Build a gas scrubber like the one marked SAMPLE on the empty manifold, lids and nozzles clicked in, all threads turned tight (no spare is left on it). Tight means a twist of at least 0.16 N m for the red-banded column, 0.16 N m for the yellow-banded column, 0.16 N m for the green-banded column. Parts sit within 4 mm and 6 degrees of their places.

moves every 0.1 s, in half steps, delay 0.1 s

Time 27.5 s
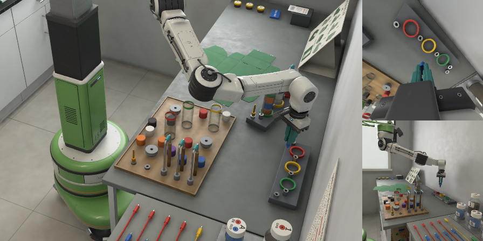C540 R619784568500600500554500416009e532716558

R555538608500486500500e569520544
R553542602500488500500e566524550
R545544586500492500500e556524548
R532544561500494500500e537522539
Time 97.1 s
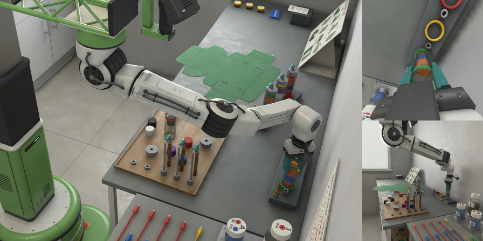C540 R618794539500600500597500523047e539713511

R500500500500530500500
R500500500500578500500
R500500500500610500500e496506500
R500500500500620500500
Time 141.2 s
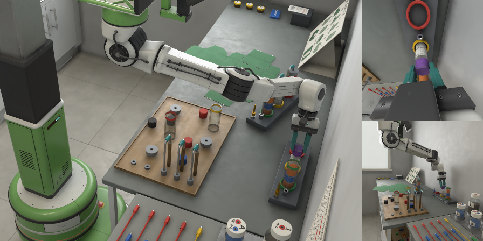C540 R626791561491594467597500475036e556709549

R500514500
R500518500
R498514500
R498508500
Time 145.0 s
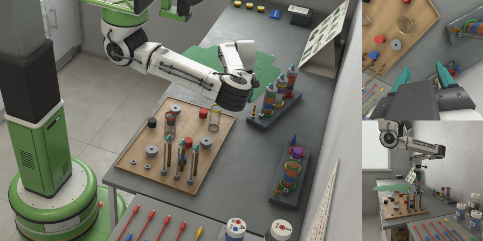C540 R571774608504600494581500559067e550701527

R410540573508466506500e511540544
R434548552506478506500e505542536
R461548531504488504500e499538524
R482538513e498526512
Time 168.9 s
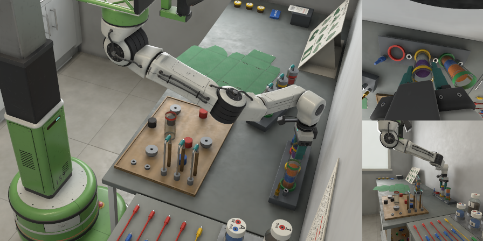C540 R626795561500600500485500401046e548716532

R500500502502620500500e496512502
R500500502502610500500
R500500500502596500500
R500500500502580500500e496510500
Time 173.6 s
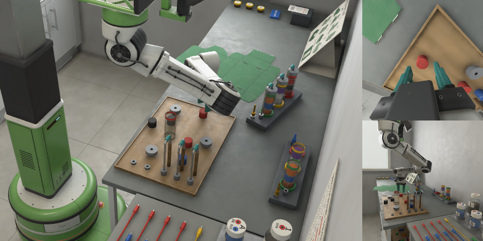C540 R542808642500600500542500409056e548732559

hold
hold
R500518502500500500496
R500536502e494510508
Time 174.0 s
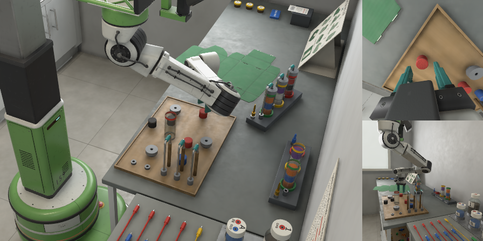C540 R543809642500600500542500409056e548732558

R498542502
R500534500
R500520498
R500506500
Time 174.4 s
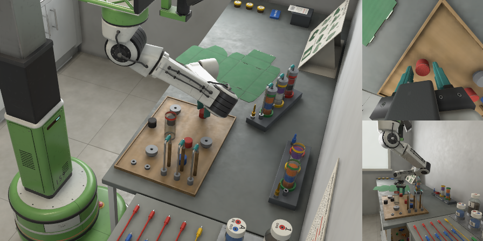C540 R543817642500600500542500409052e546735560

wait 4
R500498500500500500478
hold
hold
hold
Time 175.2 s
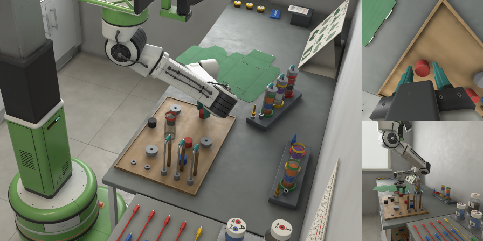C540 R543817642500600500542500409050e546735560

hold
hold
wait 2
R500490498500498500500
R502472496
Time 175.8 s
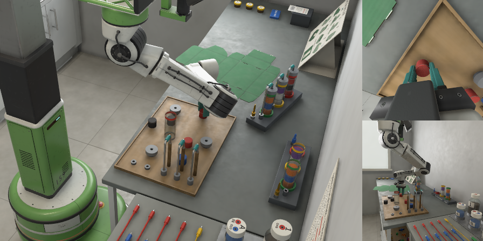C540 R543817642500600500542500409036e546735560

R511458484500488500500
R523452467500472500500e523452467
R532454453500456500500e525440457
R534458447500448500500e522436453
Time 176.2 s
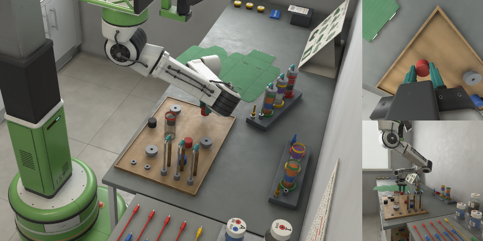C540 R545810639500600500551500414036e549730556

R534462447500446502500
R534468449498448500500
R529486457498458500500
R521510471500474500500
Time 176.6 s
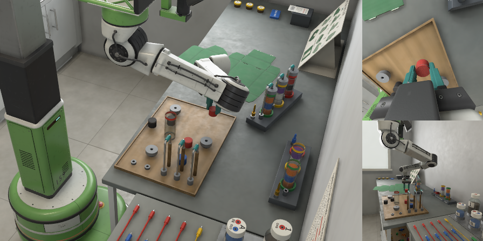C540 R552802628500600500579500439036e553717546

R513518484500486500500
R504512492
hold
hold
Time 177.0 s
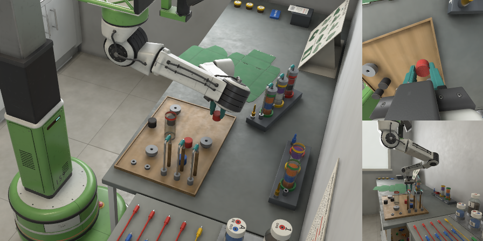C540 R555804624500600500587500450036e552716543

hold
B500501500
B500505500
B500510500
B500515500
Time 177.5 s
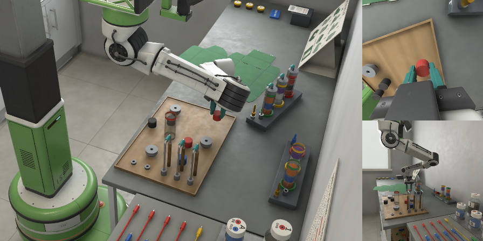C540 R556804625500600500587500450036e553716544

B500521500
B500526500
B500530500
B501535500
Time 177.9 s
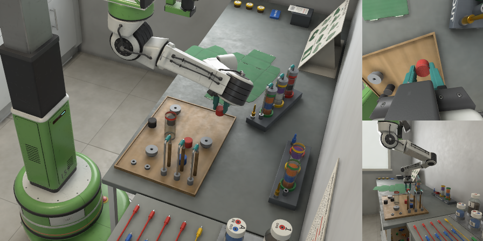C540 R560804634500600500587500450036e556716552

B501539500
B500543500
B500546500
B500550500
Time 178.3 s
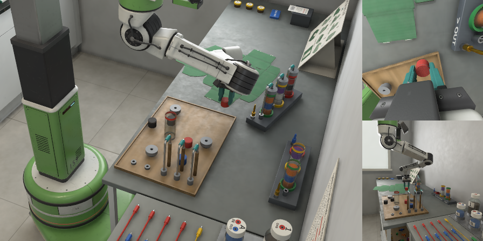C540 R567804650500600500587500450036e563716567

B501553500
B501555500
B500557500
B500558500
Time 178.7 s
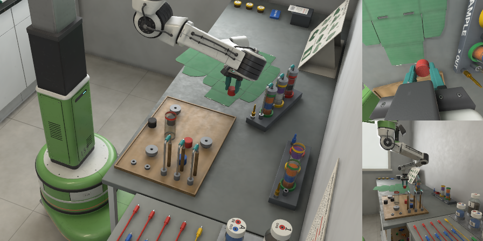C540 R576804672500600500587500450036e572716588

B500559500
B501560500
B501560500
B500559501
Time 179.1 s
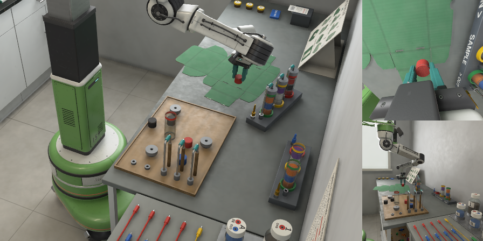C540 R586804696500600500587500450036e582716612

B500558500
B501557500
B501555500
B500552500
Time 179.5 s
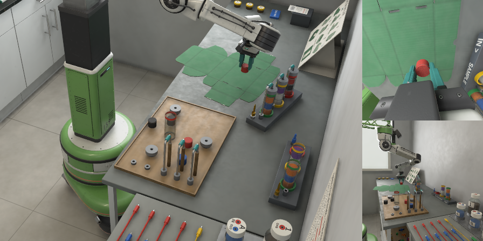C540 R596804719500600500587500450036e592716636

B500550500
B500547500
B501543500
B501539500
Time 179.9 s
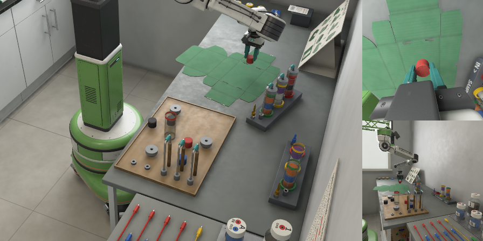C540 R605804739500600500587500450036e601716656

B500535500
B500530500
B500525500
B500521500
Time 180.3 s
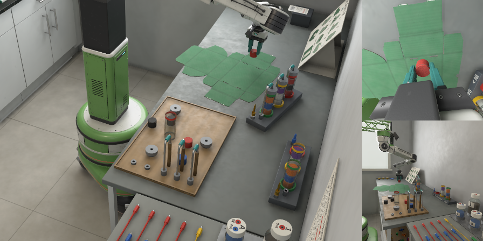C540 R610804752500600500587500450036e607716671

B500516500
B500510500
B500505500
hold
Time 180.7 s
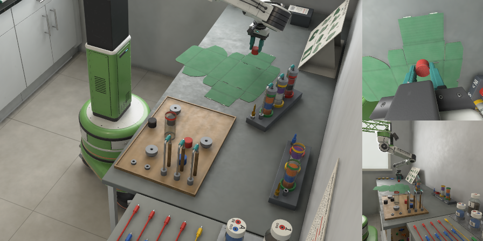C540 R613804758500600500587500450036e610716677

hold
hold
R500476496
R500450490500502500500
R499424470500508500500
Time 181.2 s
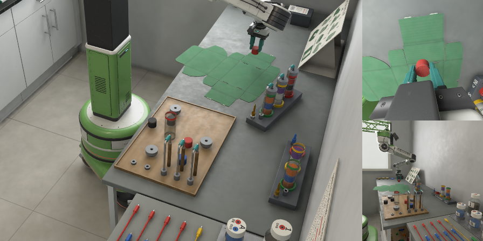C540 R613803758500600500587500450036e610715677

R498412448500514500500e494442440
R499412422500520500500e481438415
R499422402500526502500e465442401
R498434386498534502500e450450390
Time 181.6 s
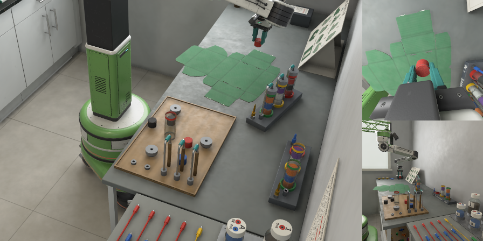C540 R613785748501600500582500442036e608704665

R496444380498540500500e436452388
R496454378500544500500
R498462374500546502500
R500468372500548502500
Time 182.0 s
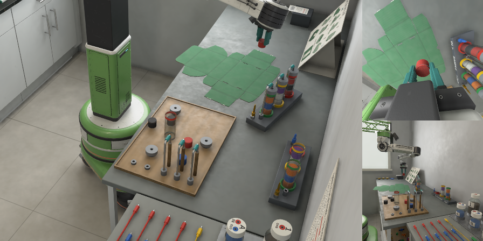C540 R612773723501600500563500422036e595694641

R500470372500550500500e397464413
R502472370498554500500
R506474370498554500500
R508476370500556500500
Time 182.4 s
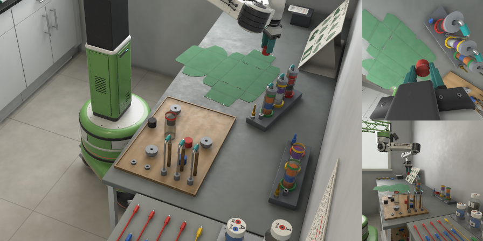C540 R612767696500600500530500405036e573687622

R510480370500558500500e405474461
R514482370500558500500
R518486371498558500500
R522488371498556500500
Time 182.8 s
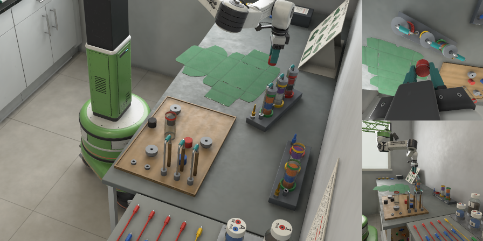C540 R615762668500600501489501401036e552683613

R524490371500556500500e454488491
R526492371500556500500
R528494371498554500500
R532500373498552500500
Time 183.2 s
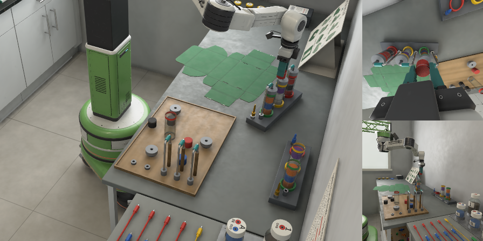C540 R620760641500600501449501414036e542681610

R534506375500550500500e506512500
R534516375498548500500e520518503
R534530377498544500500e530526505
R532552387498538500500e540540509
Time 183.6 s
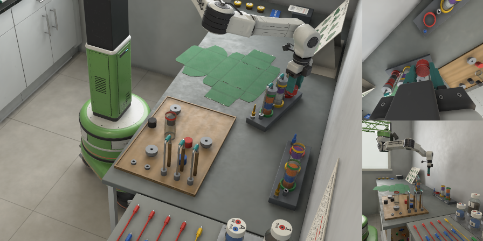C540 R627761614500600501421500438036e543684610

R529568395498532500500e548550514
R527588413498526498500e549564518
R522604431498520498500e551570524
R516616452498512500500e553576530
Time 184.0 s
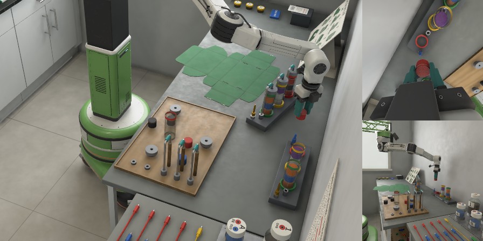C540 R633775591500600501408500460036e552694613

R511616470498506500500e547576534
R506600486498502500500e539562531
R504576496
R504546500
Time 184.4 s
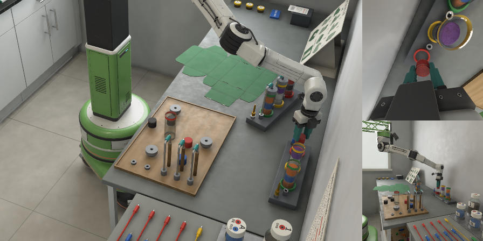C540 R634798583500600501406500467036e562709619

R502526502
R500512502
R500508502
hold
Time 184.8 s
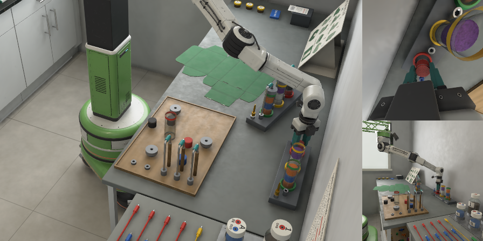C540 R635805583500600500406500466036e565714622

hold
hold
hold
R500506500
R500516500
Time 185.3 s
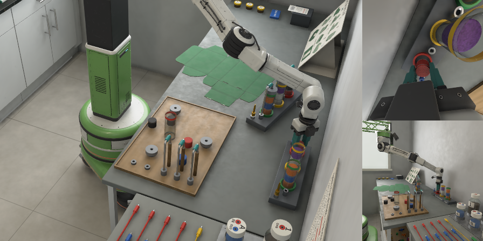C540 R635806583500600500406500466036e565714622

R502520500
R502518500
R500518502
R498516500
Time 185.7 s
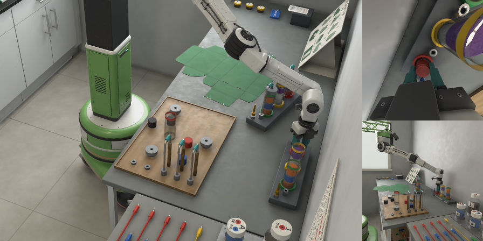C540 R635810583500600500406500466036e567717624

R500508500
R500502500
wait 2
R500502502498500500517
hold
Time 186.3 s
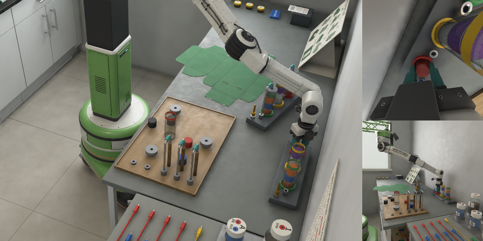C540 R635811583500600500406500466036e568718625

hold
hold
R500500500
hold
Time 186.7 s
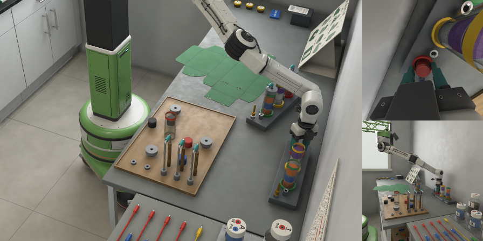C540 R635812584500600499406500466050e568718625

R500486500
R498464500
R484442505500502500500e453456462
R458430513502506500500e422442447
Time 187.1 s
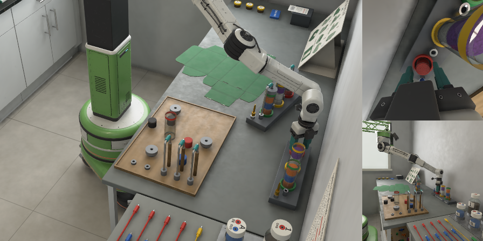C540 R635809584500600499406500466053e566716623

R425434524502510500500e390444442
R399452535500514500500e370454450
R381472542500516500500e361466463
R375488544502518500500e365476478
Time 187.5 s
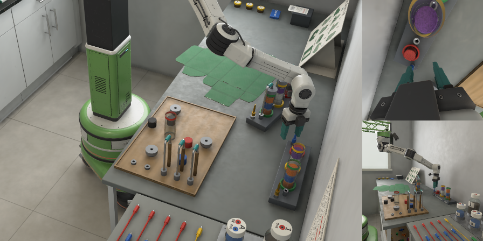C540 R621796588500600499404500472053e545705612

R373498544502522500500e370484490
R374502546502524500500
R375504544502524500500
R373506544502524502500e377496520
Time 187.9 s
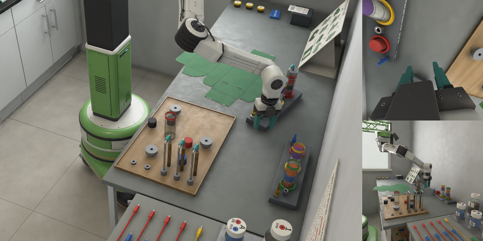C540 R595794597501600499401500487053e517701610

R375506544502524502500e381494528
R377504544500524500500e385494536
R376506546500524500500e382494546
R375506544500524500500e384494556
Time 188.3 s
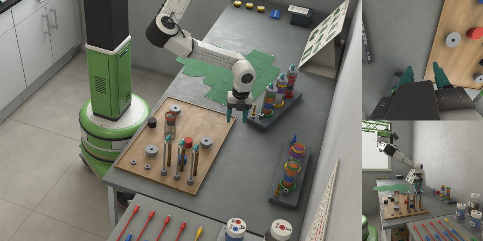C540 R569795606500600500400500504053e491700615

R375506544502524500500e388490564
R375504544502524500500
R377506544500522502500
R377510542500520502500
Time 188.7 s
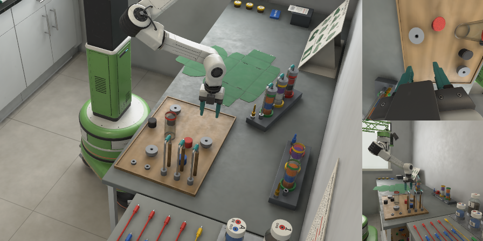C540 R542796616501600500402501522053e467699629

R381516542502518500500e415482591
R385522540502516500500
R403532535500514500500e441510590
R431542524e457544583
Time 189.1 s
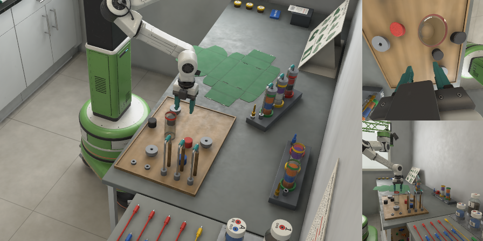C540 R517800625501600500406500535053e448696649

R462540513500504502500
R486528504
R496516500
R500510500
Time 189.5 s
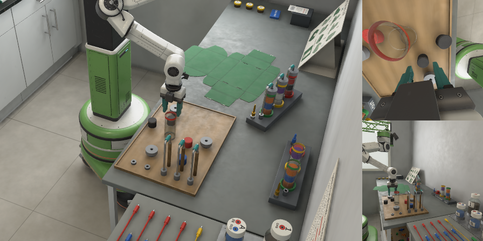C540 R507807628500600500408500539053e442703660

hold
hold
R500500500
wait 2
R500518500
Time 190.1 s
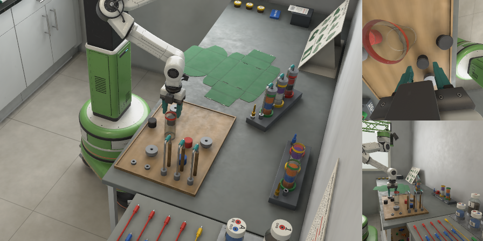C540 R507809628500600500408500539053e443704660

R498536500
R498542500
R500534500
R500520500
